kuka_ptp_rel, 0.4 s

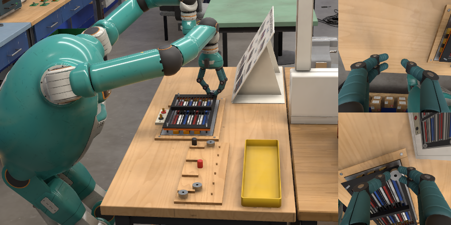R joints 127 23 -74 66 -85 95 -89, 536 94 53, 4 -1 -100, 94 -33 4, 14, tips 0 -16 145, 12 15 146, -12 15 146. L joints 127 92 -77 113 -68 99 -43, 448 294 127, -1 0 -100, -7 -100 0, 27, tips 0 23 146, 12 -21 147, -12 -22 146. Torso joints 364. Base. Camera 575 -1830 779, -10 92 -39, 100 8 -6

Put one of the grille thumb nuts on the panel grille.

R: PTP_REL {A1 0.30, A2 0.50, A3 0.23, A4 0.39, A5 0.28, A6 0.40, A7 0.03}
R: GRIP(19.5)
R: SET_thumb({thumb_x 0.0, thumb_y -19.8, thumb_z 7.5})
R: SET_index({index_x 0.0, index_y 16.9, index_z 5.8})
R: SET_middle({middle_x 0.0, middle_y 15.4, middle_z 4.6})
L: GRIP(27.5)
